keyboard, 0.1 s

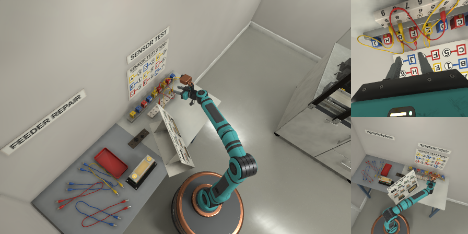R 188 1187 960, -74 41 54, -59 0 -81, 44. Camera 1339, 13 85 51, 99 -15 0

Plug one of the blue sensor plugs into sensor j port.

> a8 r17 s20 k3 q1 j2
